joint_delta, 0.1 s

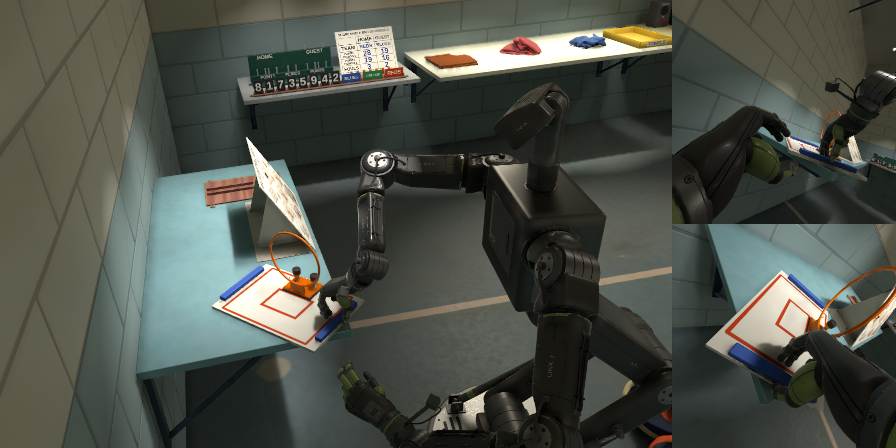R joints 93 16 -117 101 56 -86 130, 496 -81 738, 3 0 -100, 80 -60 2, 35, tips 14 21 124, 23 72 126, 6 72 125, -10 41 61, -22 39 57. L joints 24 50 -64 85 32 47 70, 455 135 744, 19 -97 -14, -78 -6 -62, 39, tips 15 -20 124, 24 -74 125, 7 -74 125, -10 -41 66, -21 -39 59. Torso joints 291. Base. Camera 503 1108 1724, -2 -86 -51, -100 6 -6

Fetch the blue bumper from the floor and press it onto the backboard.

R515507513511514489490499t500500500i500500500m500500500r501498503l500501500 L500500500500500500500499t499500500i500500500m500500500r500500500l501500500 B500500500
